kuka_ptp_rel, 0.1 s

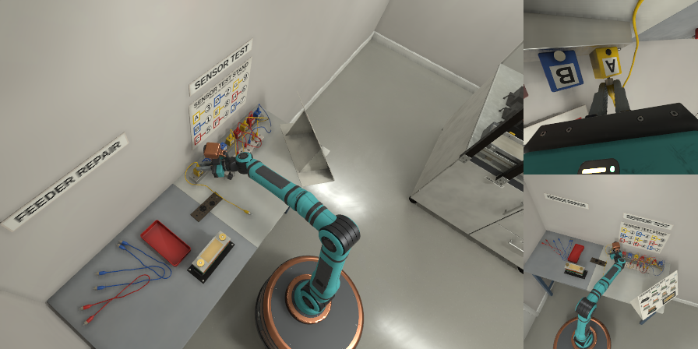R joints 10 9 105 88 46 -107, 877 14 93, 75 59 -30, -62 78 -1, 13. Camera 302 538 1339, 22 -48 -85, -77 -62 15

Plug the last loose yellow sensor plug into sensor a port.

PTP_REL {A1 0.00, A2 0.05, A3 0.09, A4 0.13, A5 0.00, A6 -0.19}
GRIP(0.0)
